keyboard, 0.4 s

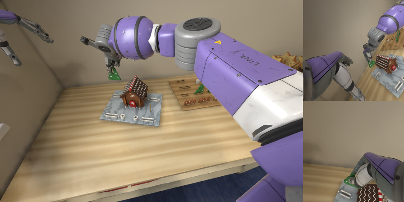R -216 303 531, -33 94 4, 13 0 99, 0, tips 16 38 123, 16 56 124, 6 45 63, -10 43 56. L -376 137 364, 11 97 24, -40 26 -88, 96, tips 15 12 123, 21 -106 124, 4 -106 125, -13 -107 122. Base. Camera 511, 0 71 70, 100 0 0

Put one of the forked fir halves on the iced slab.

R> a9 f87 s1
